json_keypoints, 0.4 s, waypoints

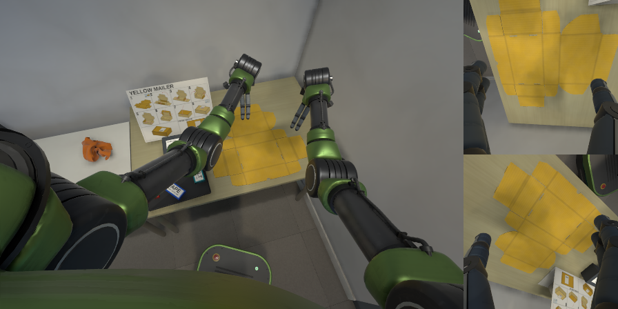R 743 -138 327, -10 3 -99, -93 35 10, 126, tips 0 -75 146, 12 74 147, -12 74 147. L 746 125 326, -10 -4 -99, 94 33 -11, 126, tips 0 75 145, 12 -74 147, -12 -74 147. Base. Camera 100 21 1043, 47 11 -87, 24 -97 0
{"right": {"points": [754.7, -141.8, 446.4, 811.1, -163.6, 319.6, 675.1, -112.2, 334.5], "thumb": [0.0, -74.9, 145.6], "index": [11.5, 73.7, 146.7], "middle": [-11.5, 73.7, 146.7]}, "left": {"points": [758.1, 129.4, 445.4, 814.8, 149.0, 318.3, 677.7, 100.8, 333.7], "thumb": [0.0, 75.2, 145.4], "index": [11.5, -74.1, 146.5], "middle": [-11.5, -74.1, 146.5]}, "base": [0.0, 0.0, 0.000]}

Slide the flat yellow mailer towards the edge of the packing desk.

{"right": {"points": [754.5, -144.3, 446.2, 810.9, -165.8, 319.4, 674.9, -114.5, 334.4], "middle": [-11.5, 73.6, 146.8]}, "left": {"points": [758.3, 126.7, 446.0, 815.0, 146.6, 319.0, 677.9, 98.4, 334.3]}, "base": [20.7, -95.9, 0.140]}
